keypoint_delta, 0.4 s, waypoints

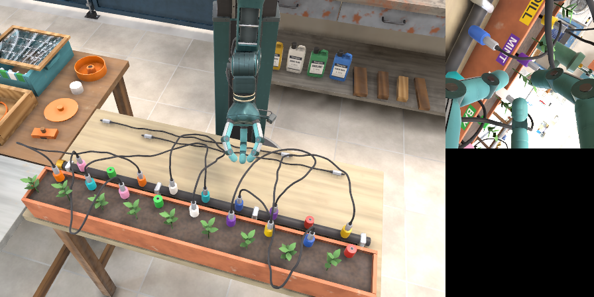R 53 803 619, -4 50 -87, -9 -86 -49, 29, tips 0 -23 153, 20 11 153, -20 12 153. Base. Camera 982, 0 78 63, 100 0 0

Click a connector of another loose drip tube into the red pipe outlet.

R546518552545507509488522509t500500500i500500500m500500500 B500500500
